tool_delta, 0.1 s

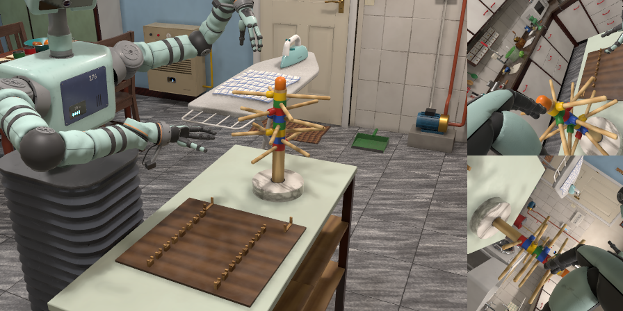R -83 569 1300, 95 25 -17, 17 1 99, 81, tips 13 -11 103, 17 86 105, 4 89 105. L 40 386 1640, 1 100 -1, -46 1 89, 81, tips 13 11 103, 18 -86 105, 3 -89 105. Base. Camera 1657, -1 42 91, 100 2 0

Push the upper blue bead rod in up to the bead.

done
